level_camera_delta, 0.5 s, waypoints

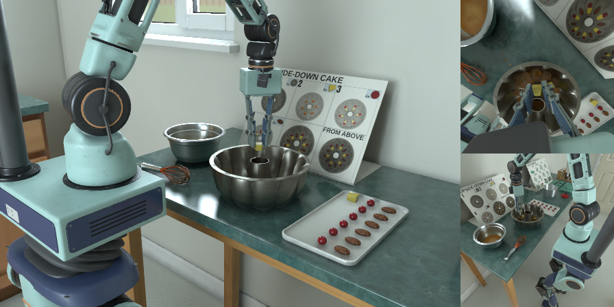R 77 343 1074, 0 100 -1, 97 0 26, 23. Base. Camera 473, 0 34 94, 100 0 0

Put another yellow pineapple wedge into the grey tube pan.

R499523500500501500498 B500500500
